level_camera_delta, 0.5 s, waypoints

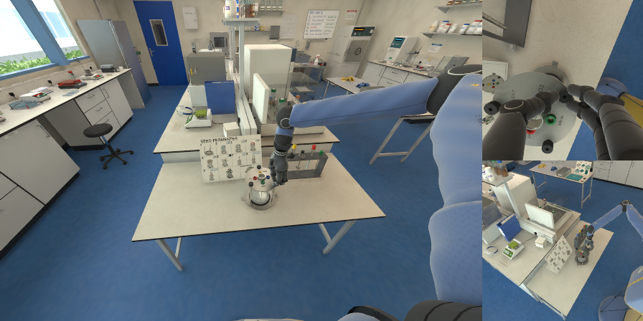R 182 637 591, 0 100 0, 32 0 -95, 12, tips 0 -17 176, 15 17 177, -15 16 177. Base. Camera 1641, 0 65 76, 100 0 0

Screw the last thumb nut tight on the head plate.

R502502501501613500488t500511496i500490497m500491497 B500500500
